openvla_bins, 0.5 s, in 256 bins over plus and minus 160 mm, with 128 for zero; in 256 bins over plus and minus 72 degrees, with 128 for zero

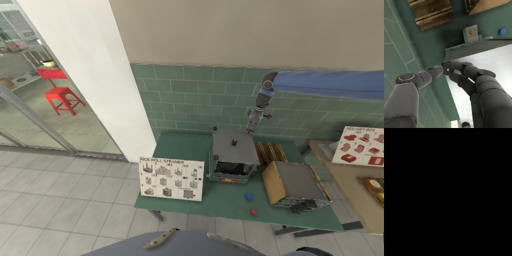R 405 11 903, 0 70 72, -43 65 -63, 15, tips 0 -23 175, 15 17 177, -15 13 177. Base. Camera 972, 0 -70 -72

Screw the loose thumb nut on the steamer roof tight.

128 128 128 128 191 192 0 128 128 128 128 128 128 128 128 128 128 128 128
